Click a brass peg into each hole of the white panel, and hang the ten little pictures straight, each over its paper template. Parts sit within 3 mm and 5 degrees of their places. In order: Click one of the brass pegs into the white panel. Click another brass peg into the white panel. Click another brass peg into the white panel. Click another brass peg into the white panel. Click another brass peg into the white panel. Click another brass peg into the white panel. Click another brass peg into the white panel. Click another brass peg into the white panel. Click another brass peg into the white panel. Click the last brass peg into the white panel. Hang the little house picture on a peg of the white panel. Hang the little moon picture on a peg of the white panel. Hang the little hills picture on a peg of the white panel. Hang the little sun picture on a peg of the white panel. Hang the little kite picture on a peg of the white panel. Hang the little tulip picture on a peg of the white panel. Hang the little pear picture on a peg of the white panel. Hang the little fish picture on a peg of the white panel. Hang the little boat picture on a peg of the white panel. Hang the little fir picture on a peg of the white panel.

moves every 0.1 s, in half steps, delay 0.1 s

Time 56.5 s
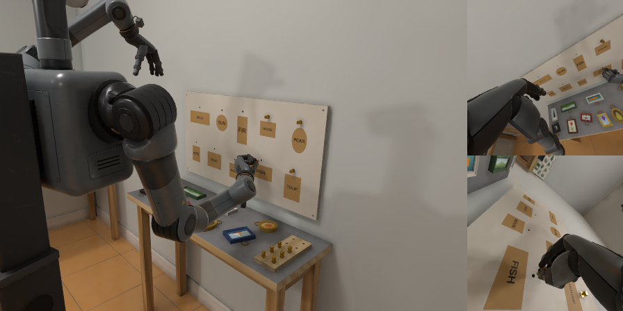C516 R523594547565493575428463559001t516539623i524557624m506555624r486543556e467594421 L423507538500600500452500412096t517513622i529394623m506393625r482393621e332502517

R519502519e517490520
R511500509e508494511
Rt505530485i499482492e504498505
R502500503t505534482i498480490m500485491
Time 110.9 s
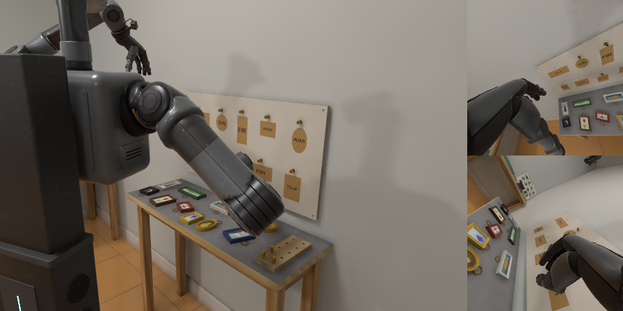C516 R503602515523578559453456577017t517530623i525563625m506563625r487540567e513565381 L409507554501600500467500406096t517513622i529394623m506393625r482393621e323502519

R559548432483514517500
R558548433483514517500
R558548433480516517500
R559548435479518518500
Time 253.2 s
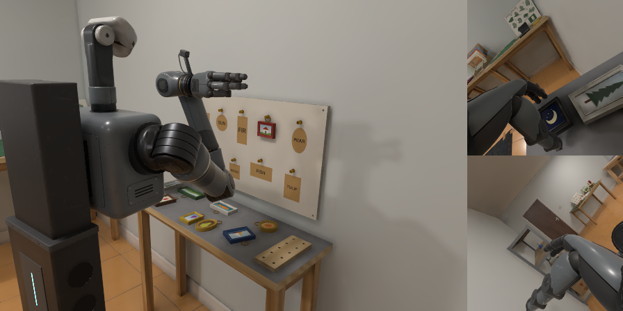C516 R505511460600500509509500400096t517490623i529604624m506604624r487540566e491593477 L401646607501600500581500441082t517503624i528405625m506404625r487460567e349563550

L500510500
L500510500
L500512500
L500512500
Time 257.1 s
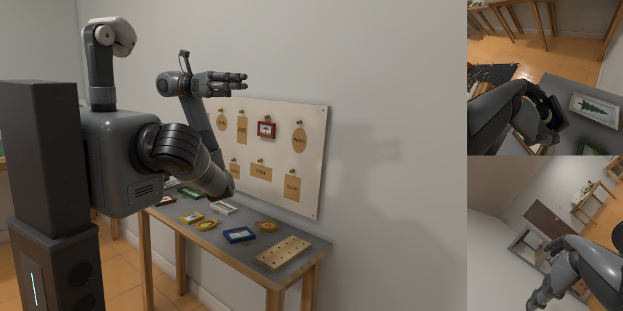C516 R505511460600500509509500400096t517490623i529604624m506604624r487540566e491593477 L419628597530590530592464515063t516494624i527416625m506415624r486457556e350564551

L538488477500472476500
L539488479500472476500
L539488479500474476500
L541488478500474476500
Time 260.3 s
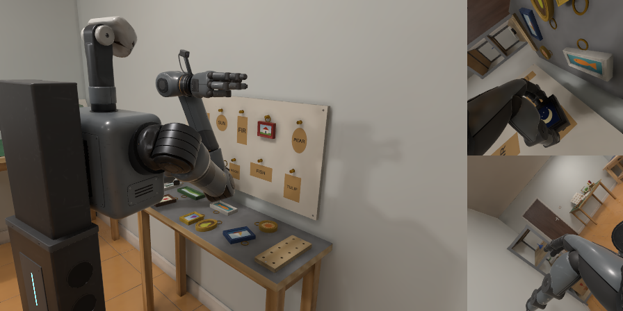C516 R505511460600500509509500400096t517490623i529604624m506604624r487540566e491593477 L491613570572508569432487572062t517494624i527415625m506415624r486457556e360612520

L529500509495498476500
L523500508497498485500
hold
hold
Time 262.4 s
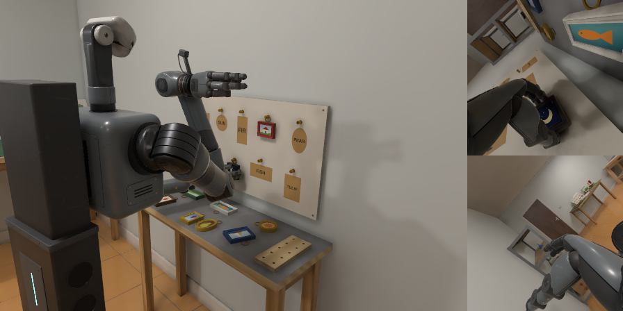C516 R504511459600500509509500400096t517490623i529604624m506604624r487540566e491593477 L503613579572502569431503572065t517496623i527415625m506414624r486457556e381617514

Lt500502500i500498500m500497501
Lt500505500i501494500m500493501r500501502
Lt500510500i501487500m500486501r500501505
Lt500508500i501490500m500484501r500501505
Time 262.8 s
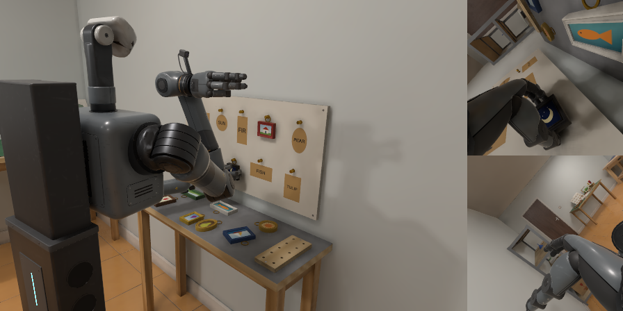C516 R504511460600500509509500400096t517490623i529604624m506604624r487540566e491593477 L503613580572502569431503572070t517498623i527411625m506413624r486457556e381617514

Lt500503500i500495500m500484500r500501505
Lm500485500r500501505
Li500501500m500485500r500501505
Lt500499500m500485500
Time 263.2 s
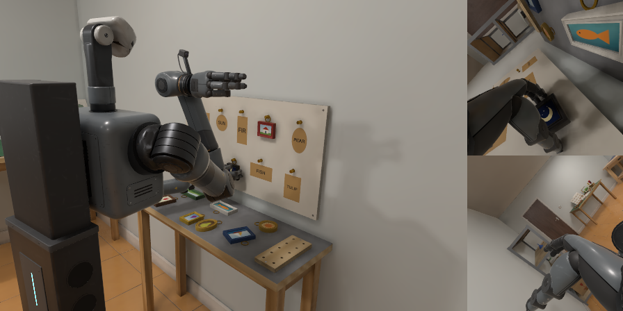C516 R504511460600500509509500400096t517490623i529604624m506604624r487540566e491593477 L502613580572502569431503572085t517505623i528401625m506406624r487459563e381617514

Lm500484499
Lm500484499
Lm500483499
hold
L509500496m500482499
L498500484
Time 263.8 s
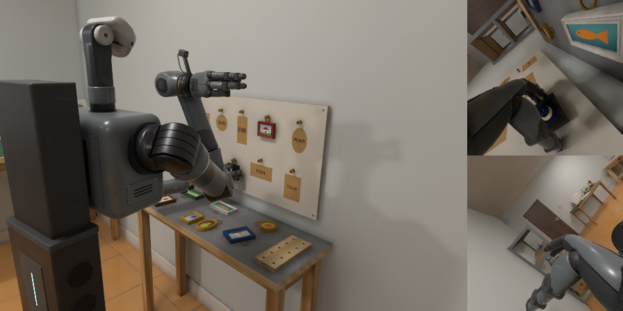C516 R504511460600500509509500400096t517490623i529604624m506604624r487540566e491593477 L502614580572502570430503572084t517504623i528403625m506405625r487459566e381617514

L485500469t500497500i500503500m500492500
L464502464497498500500t500494500i500505500m500499500
R496498501 L454500464493496498500m500502500e457514462
L454500474485492493500t500494501m500504501e465514456
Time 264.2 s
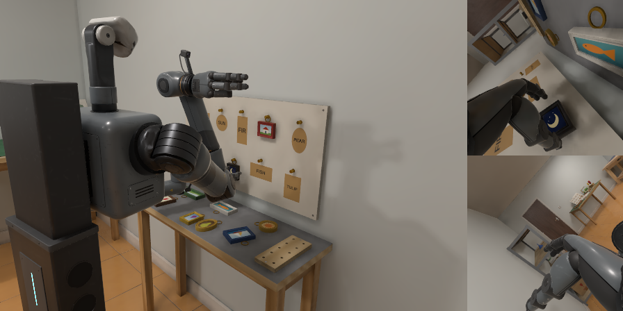C516 R505511459600500508508500400096t517490623i529604624m506604624r487540566e491593477 L497614574572503570430504571084t517500624i528406625m506392624r487459566e376618511

L463502487476488488500t500499500i500501500m500503500e475512456
L469504495471486487500m500508500e485510462
L473504500469486488500m500511500
L474504504469484488500m500506500
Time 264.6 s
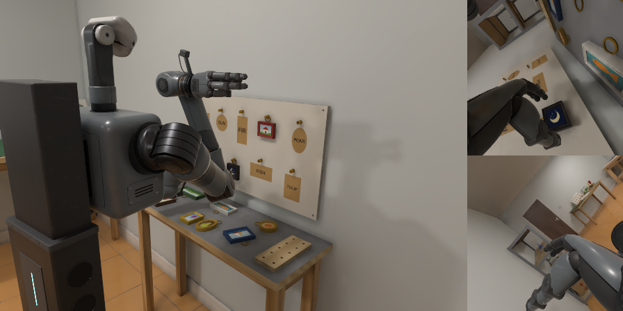C516 R505511460600500508508500400096t517490623i529604624m506604624r487540566e491593477 L489615572565511575425523562078t517498624i528408625m506399625r487459566e369621502

L474504509470484490500t500491500i500505500r500500499
L472504513470484490500t500501500i500501500m500502500r500501500
L471506514470484492500i500499500m500505500
R500500497 L470506517470484492500r500500501
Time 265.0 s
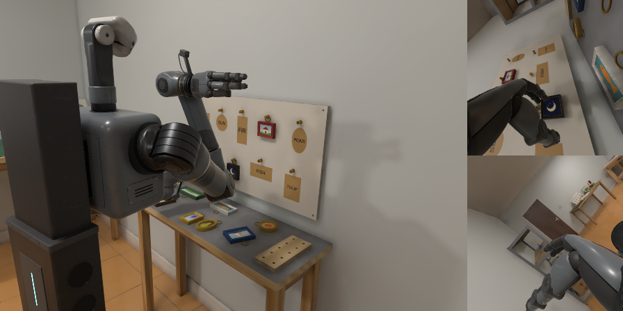C516 R505511460600500509509500400096t517490623i529604624m506604624r487540566e491593477 L482616574557525578421542545072t517495624i528410625m506404625r487460566e366622498

R499500498 L471508521470484492500
L469510525469484495500
L467508529468484496500
L465508530468484496500
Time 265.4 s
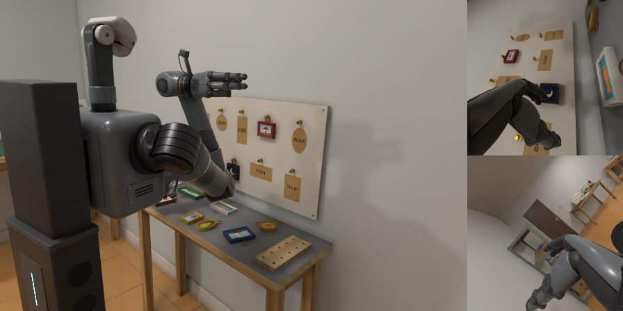C516 R505511460600500509509500400096t517490623i529604624m506604624r487540566e491593477 L475619579549541577419553524074t517499624i528408625m506408625r487460567e358618504

L463512534469484498500e442434584
L464512536468484501500e453430579
L464514539470482502500e466434565
L465516538470482502500
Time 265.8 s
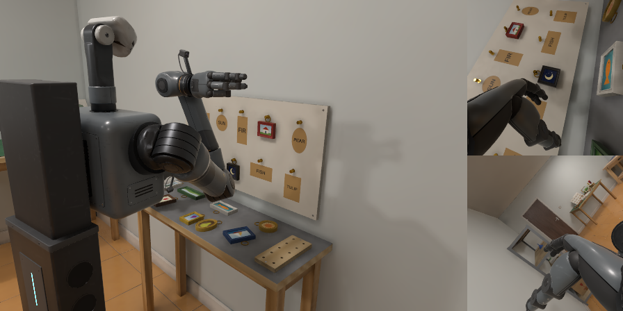C516 R505511460600500509509500400096t517490623i529604624m506604624r487540566e491593477 L467622586541559570418557500074t517499624i528408625m506408625r487460567e345605521

L467516539468482504500
L468518541469484508500
L468518541470484510500
L469520540470484510500
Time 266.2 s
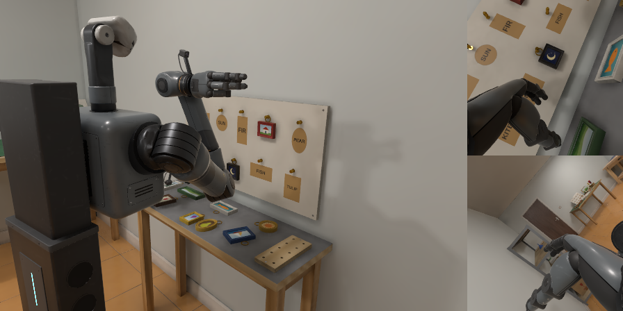C516 R505511460600500509509500400096t517490623i529604624m506604624r487540566e491593477 L460626595530576558417551477074t517499624i528408625m506408625r487460567e341592532

L473520537470484510500
L474520536470482510500
L478520534467482509500
L480520530467484509500
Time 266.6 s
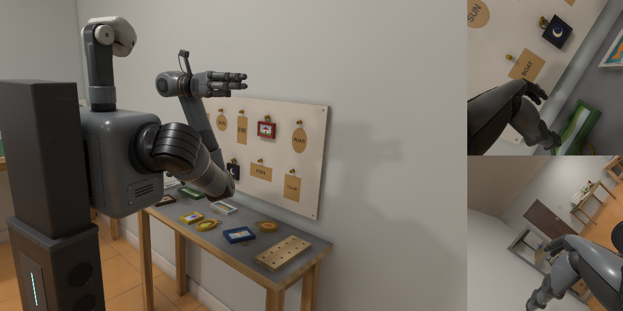C516 R505511460600500509509500400096t517490623i529604624m506604624r487540566e491593477 L454632603518589542418537456074t517499624i528408625m506408625r487460567e342581540

L481520529470484510500e521454532
L485522523470484510500
L488520521469484508500
L490522520469484508500
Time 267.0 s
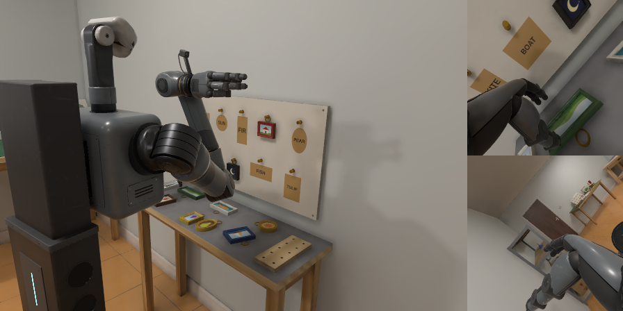C516 R505511460600500509509500400096t517490623i529604624m506604624r487540566e491593477 L450637608507598521422519440074t517499624i528408625m506408625r487460567e347572547

L492524516471484508500
L495526511478488506500
L498524507485492503500
L498514501492494503500
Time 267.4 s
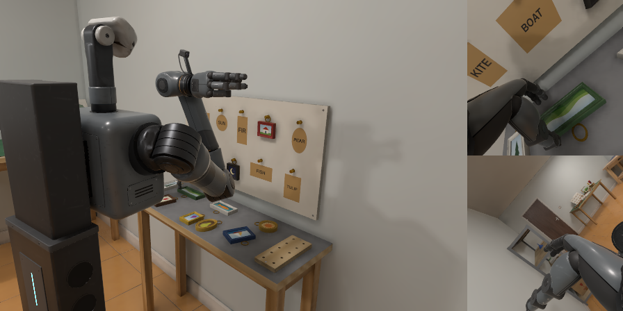C516 R505511460600500509509500400096t517490623i529604624m506604624r487540566e491593477 L448642610501600502428502431074t517499624i528408625m506408625r487460567e353569551

L500504500498498501500
hold
hold
hold
L502502496500498500500
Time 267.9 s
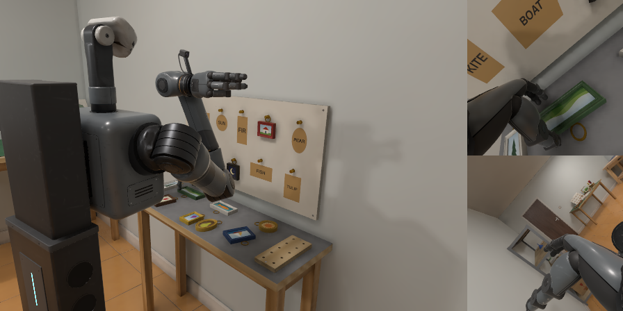C516 R505511460600500509509500400096t517490623i529604624m506604624r487540566e491593477 L448644611500600500429500430074t517499624i528408625m506408625r487460567e355569551

L502504493
L502508493500498500500
L500510497
L500512500
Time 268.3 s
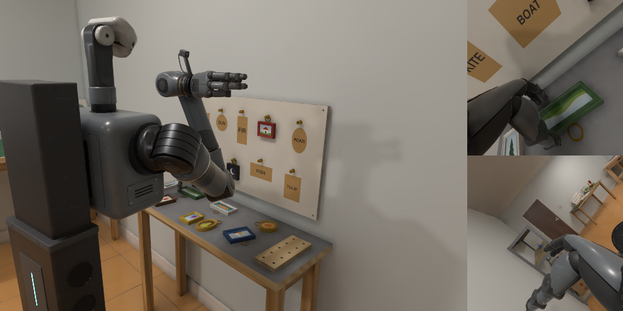C516 R505511460600500509509500400096t517490623i529604624m506604624r487540566e491593477 L449645609500600500430500429074t517499624i528408625m506408625r487460567e355570551

L500512500
L500512500
L500510500
L500508500
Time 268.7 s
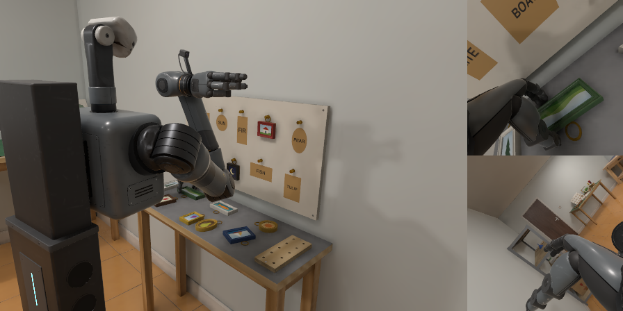C516 R505511460600500509509500400096t517490623i529604624m506604624r487540566e491593477 L449648610500600500430500429074t517499624i528408625m506408625r487460567e355572550

hold
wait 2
Lt500496500i500504500m500504500
Lt500495500i500505500m500505500
Lm500505500
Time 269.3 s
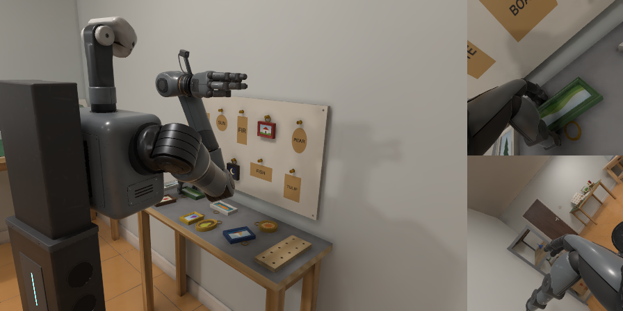C516 R505511460600500509509500400096t517490623i529604624m506604624r487540566e491593477 L449648610500600500430500429073t517498624i528409625m506409625r487460567e355572550

Lt500495500i500505500m500505500
Lt500496500i500505500m500505500
Lt500496500i500505500m500505500
Lt500496500i500505500m500505500
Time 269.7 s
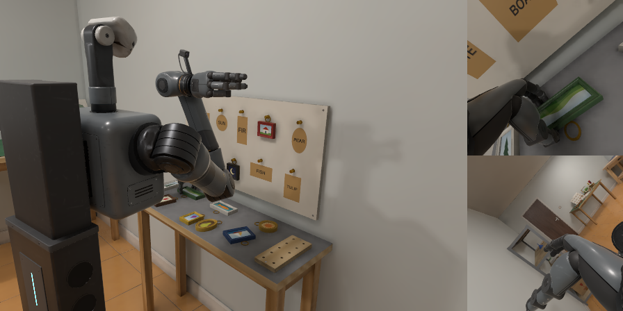C516 R505511460600500509509500400096t517490623i529604624m506604624r487540566e491593477 L449648610500600500430500429060t517492624i527416625m506416625r487460567e355572550

Lt500501500i500501500m500500499
Lt500492500i500503500m500503499r500500499
Lt500482499i500507500m500507499r500500497
Lt501474497i499511499m500511498
Lm500512498r500500497
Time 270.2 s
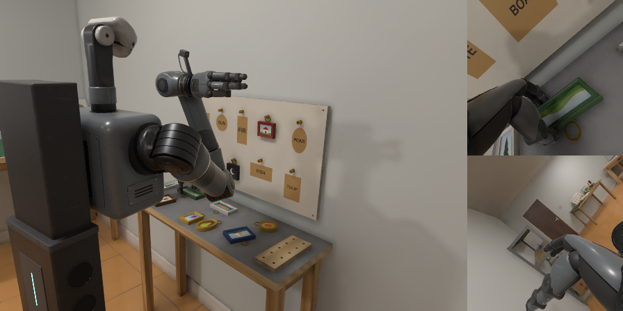C516 R505511460600500509509500400096t517490623i529604624m506604624r487540566e491593477 L449648610500600500430500429056t517490624i527418625m506418624r487460566e355572550

L502494499t502476496i499513498m500513497r500500497
L502476499r500500497
L499460498r500500497
L495450494503504500500
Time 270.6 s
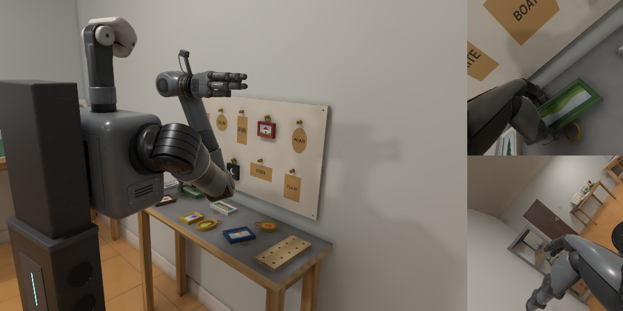C516 R505511460600500509509500400096t517490623i529604624m506604624r487540566e491593477 L449646610500600500430500429055t516489624i527419625m506418624r487460562e355571550

L493448490508510501500i499512499m500512498r500500497e478466501
L493450490515518504500
L496452488521524505500
L500452490522528504500t503476497r500499499
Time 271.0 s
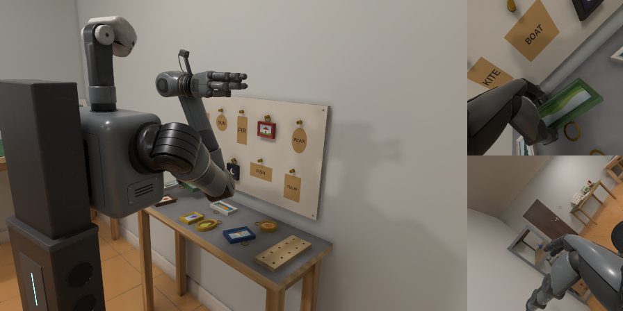C516 R505511460600500509509500400096t517490623i529604624m506604624r487540566e491593477 L447634608499600509423505436055t516489623i527419625m506418624r487460558e350565550

L500450493522528504500
L499450496524526502500
L501450494525526504500r500499499
L502452496524526505500
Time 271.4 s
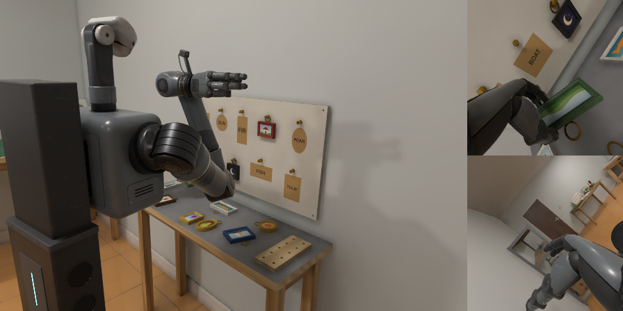C516 R505511460600500508508500400096t517490623i529604624m506604624r487540566e491593477 L447623607500596528412513455055t517489624i527419625m506418624r487459557e345559549

L503452498524526505500
L502452496524526505500
L502454496524526505500
L503456498524526505500
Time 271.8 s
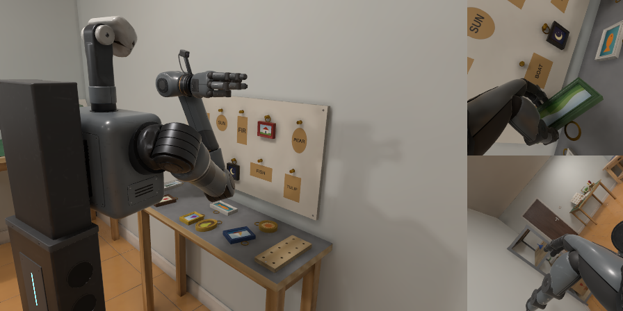C516 R505511460600500508508500400096t517490623i529604624m506604624r487540566e491593477 L448614607503590543405516474055t517489624i527419625m506418624r487458557e341554548

L503458498524526505500
L503458498524526505500
L503460500525526507500
L503460500525524507500
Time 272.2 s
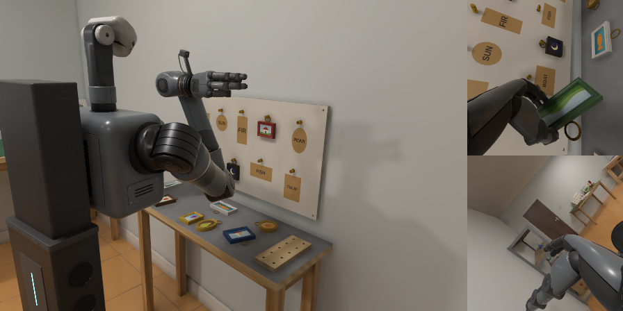C516 R505511460600500508508500400096t517490623i529604624m506604624r487540566e491593477 L449604607510581558401515496055t517489624i527419625m506418624r487458557e338549546

L503462500525524507500
L503464500526524508500
L504468499524524510500
L503468500524524510500
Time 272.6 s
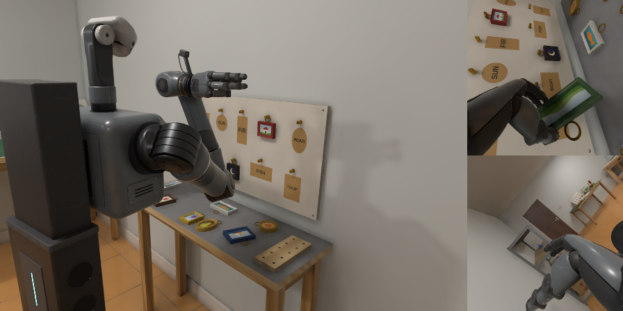C516 R505511460600500509509500400096t517490623i529604624m506604624r487540566e491593477 L449594608519567572402507519055t517489624i527419625m506418624r487458557e337545545

L503468500524524510500
L503470500525524511500
L503472500525522511500
L503474500525522511500
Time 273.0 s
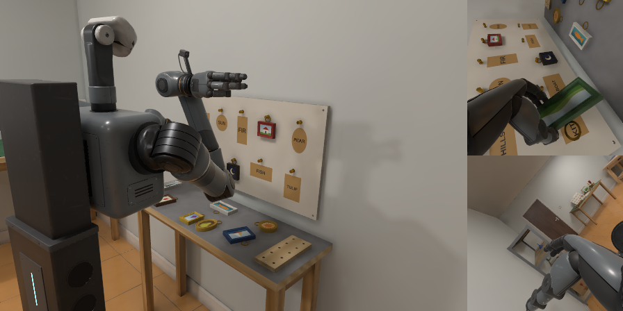C516 R505511460600500509509500400096t517490623i529604624m506604624r487540566e491593477 L450588608527556579407496535055t517489624i527419625m506418624r487458557e336539544

L501474502527522513500e501468494
L501474502525520514500
L504476502525520514500
L504478502525520514500
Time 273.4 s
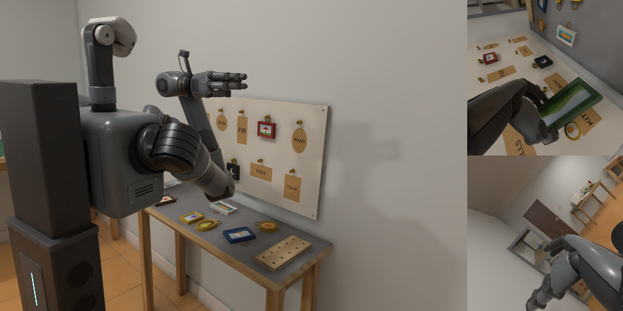C516 R505511460600500508508500400096t517490623i529604624m506604624r487540566e491593477 L451581609537540584416477549055t517489624i527419625m506418624r487458557e336533543

L501478502526520516500
L501480502526518516500
L504482502526518516500
L504482502527518517500
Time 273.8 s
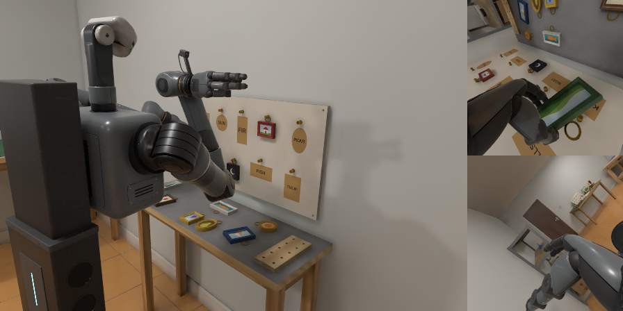C516 R505511460600500509509500400096t517490623i529604624m506604624r487540566e491593477 L452576609546528585427458553055t517489624i527419625m506418624r487458557e337528542

L504482502526518518500
L504482502526516518500
L504482502527516520500
L502486503527514520500e509480499
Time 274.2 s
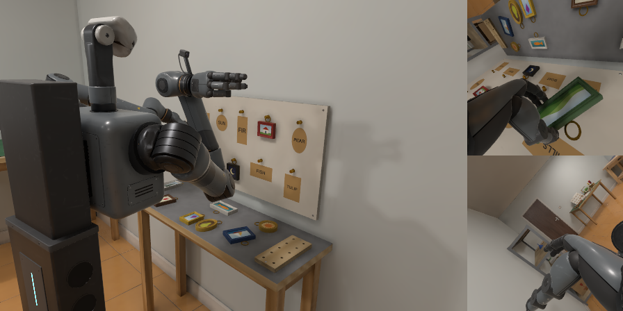C516 R505511460600500509509500400096t517490623i529604624m506604624r487540566e491593477 L453572610554517583441438551055t517489624i527419625m506418624r487458557e338524541

L504484505527514520500e509482499
L504484505527514520500e507488500
L502486503525512521500
L502488503526512523500
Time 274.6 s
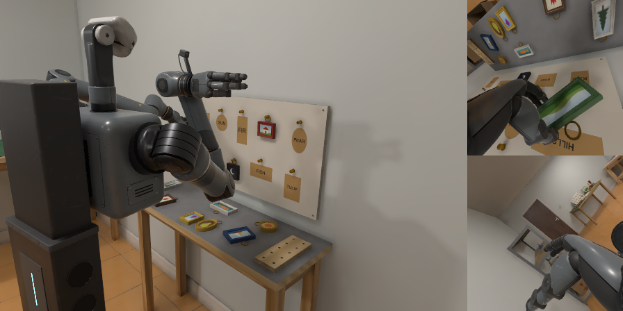C516 R505511460600500508508500400096t517490623i529604624m506604624r487540566e491593477 L454569611560509580455422543055t517489624i527419625m506418624r487458557e340520541

L502490503526512523500
L505488504526510523500
L504488505526510523500
L504488505526510523500
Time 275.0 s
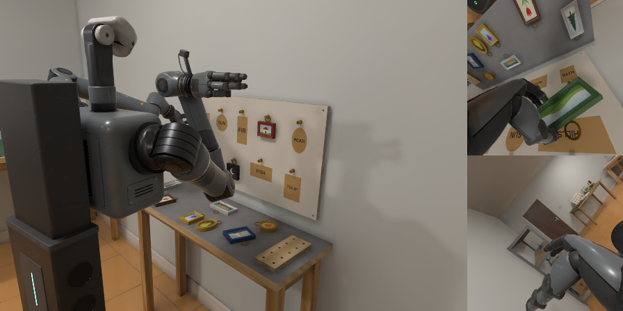C516 R505511460600500509509500400096t517490623i529604624m506604624r487540566e491593477 L455566611566504575475407527055t517489624i527419625m506418624r487458557e342519541

L504490505526508523500
L505490504525506521500
L506490505523506521500
L508492507517504517500
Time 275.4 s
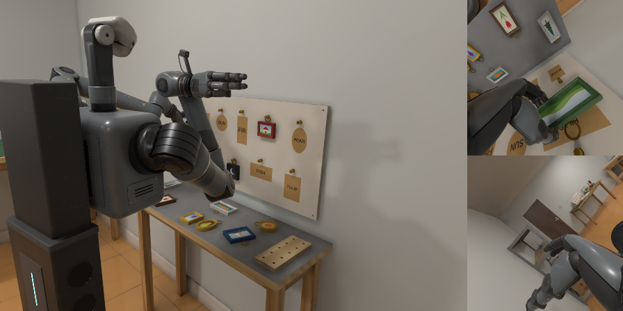C516 R505511460600500509509500400096t517490623i529604624m506604624r487540566e491593477 L456564612570501571492401509055t517489624i527419625m506418624r487458557e344518542

L508496507511502509500
L502498503505502504500
hold
hold
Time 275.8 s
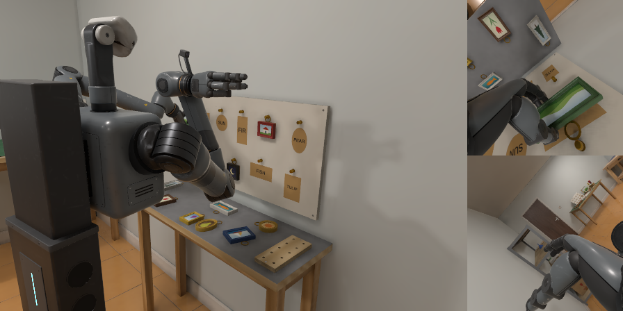C516 R505511460600500509509500400096t517490623i529604624m506604624r487540566e491593477 L457563614572500570499400501055t517489624i527419625m506418624r487458557e346517543

hold
hold
L507488500501500502500
L513478501502498503500
L518476504e521480502
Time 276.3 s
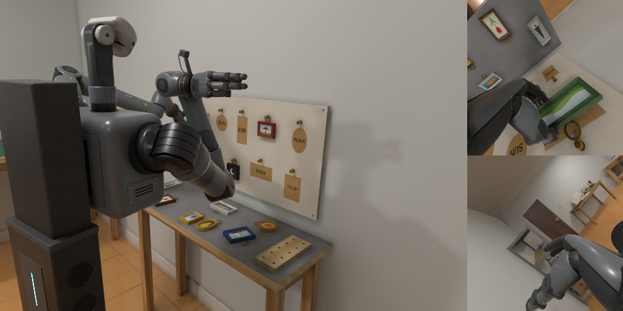C516 R505511460600500509509500400096t517490623i529604624m506604624r487540566e491593477 L457563613572500570499400502055t517489624i527419625m506418624r487458557e346517543

L519482509500498503500
L519492513
L516500515
L511506512
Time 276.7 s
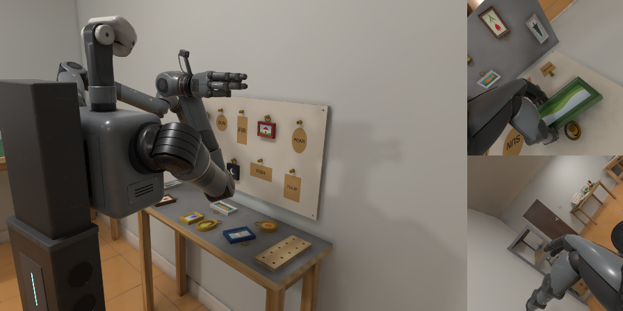C516 R505511460600500509509500400096t517490623i529604624m506604624r487540566e491593477 L462559615571501571501400501055t517489624i527419625m506418624r487458557e351513544

L507508510
L509508509t501475496m500512498r500499500
L510506507t500481498i499509499m500509499
L508504507t500494500i500503500m500503500r500501500
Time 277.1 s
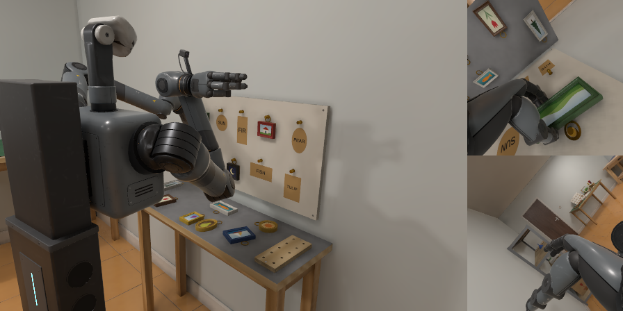C516 R505511460600500509509500400096t517490623i529604624m506604624r487540566e491593477 L464560618571501571501400501055t517489624i527419625m506418624r486458557e354514546

Lt500501500i500499500m500499500r500501500
L506504505t501501500i500499500m500499500
Lt501501500i500498500m500498500
Lt500501500i500498500m500498500
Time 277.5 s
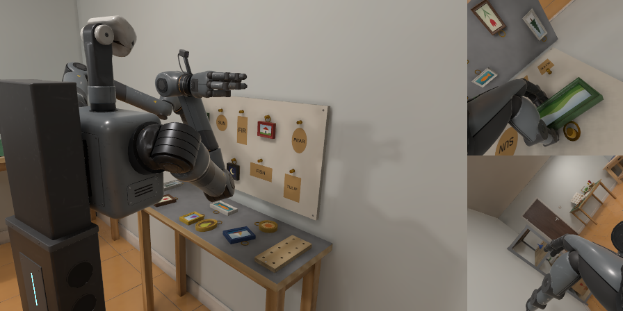C516 R504511460600500509509500400096t517490623i529604624m506604624r487540566e491593477 L464561618571501571501400501059t517492624i527417625m506417625r487458557e355514546

Lt500505500i501494500m500495500r500500502
Lt500511500i501490500m500490500r500501505
Lt500512500r500502506
Lt499510499r500501506
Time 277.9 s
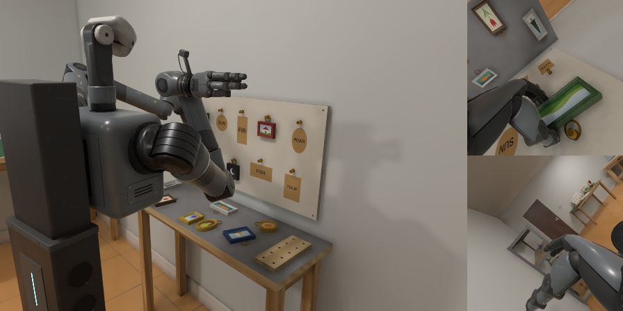C516 R504511460600500509509500400096t517490623i529604624m506604624r487540566e491593477 L464561618571501571501400501064t517493624i527413625m506413625r487458558e355514546

Lm500496500r500500505
Lt500498500
Lr500500502
Lt500496501m500497501
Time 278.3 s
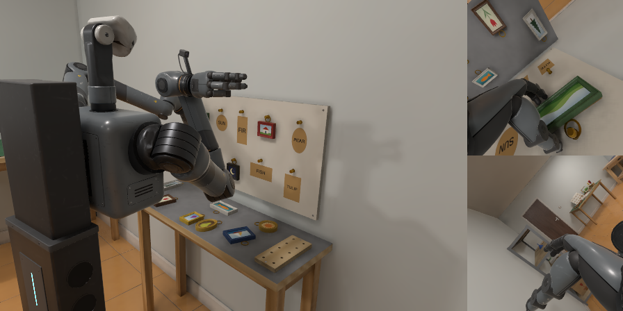C516 R505511460600500509509500400096t517490623i529604624m506604624r487540566e491593477 L465561618571501571501400501081t517504623i528406625m506407624r487459566e355514546

hold
L500500500t500497500
L489502488m500498500
L476502473t500499500
L468502459496498495500t500503500i500497500m500497500
L470504452491496491500t500509500i501492500m500493500
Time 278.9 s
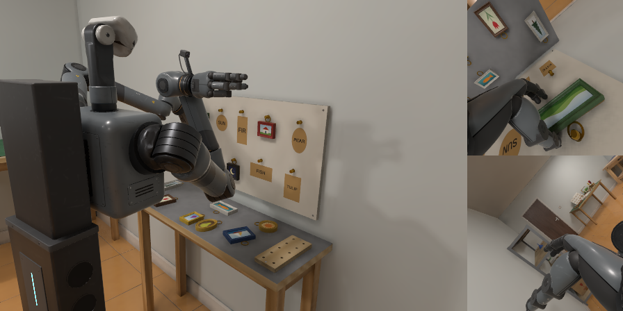C516 R505511460600500508508500400096t517490623i529604624m506604624r487540566e491593477 L462561616571502571501400501078t517500624i528406625m506404625r487460566e352514545

L487512448483490487500t500512499i501492500m500490500
R501500502 L507522445477486482500t500509498i501492498
L522528445474484482500
L532532442473484483500
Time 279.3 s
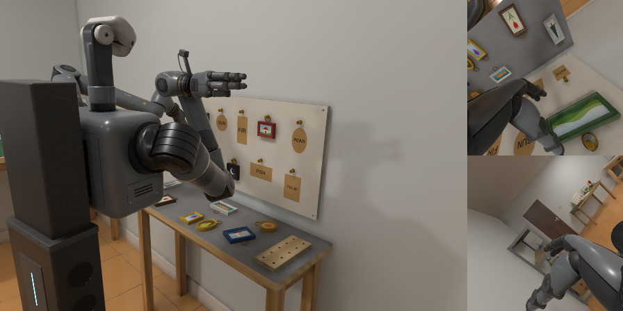C516 R504511460600500508508500400096t517490623i529604624m506604624r487540566e491593477 L459564605566503575491401512096t517511622i529397624m506394625r487460566e346516543

L540536436471486484500
R500500497 L547542429471486484500
L551548428469486485500e548504522
L557550429469488485500
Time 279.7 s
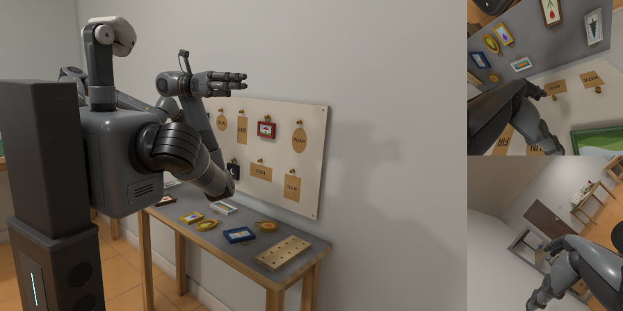C516 R505511460600500509509500400096t517490623i529604624m506604624r487540566e491593477 L466572591558513581476408532096t517513622i529398625m506393625r487460566e351518546

L560548429471488487500
L559548432471488487500
L559548435471488487500
L557548436471486487500
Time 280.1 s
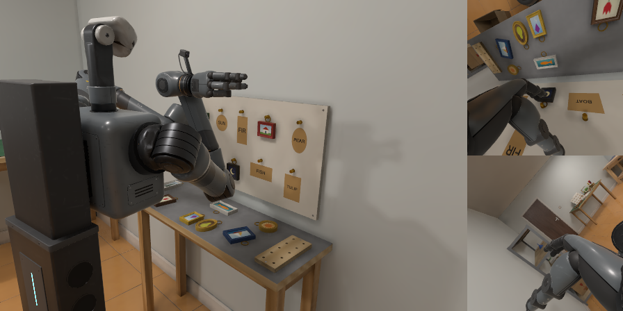C516 R505511460600500509509500400096t517490623i529604624m506604624r487540566e491593477 L479584575552526582464420549096t517513622i529398625m506393625r487460566e364521552

L557546439471486487500
R500500500 L556546442469486488500
L553544447469484488500e553538511
L549540452469482488500e552538507
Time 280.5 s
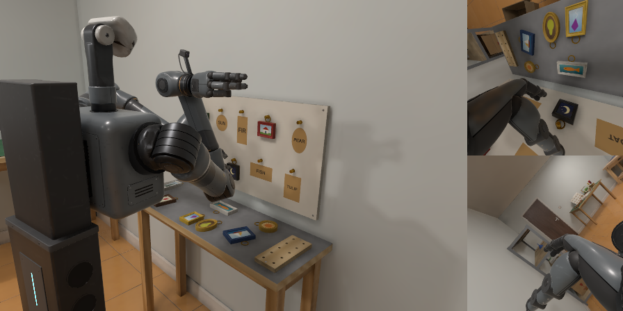C516 R505511460600500509509500400096t517490623i529604624m506604624r487540566e491593477 L491595561545541579451437560096t517513622i529398625m506393625r487460566e377529556

L549538455472482488500
L549538455472482488500
L545538457470482490500
L542536462471480491500
